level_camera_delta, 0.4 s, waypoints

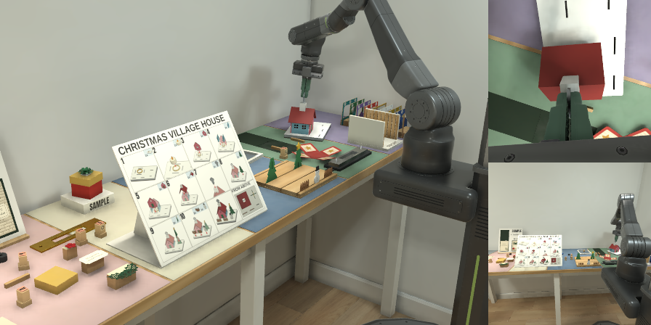R 242 566 2320, -9 100 3, 96 9 -28, 2. Base. Camera 1580, 1 34 94, 100 -2 0

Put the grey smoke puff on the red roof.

R496508502498500490498 B500500500
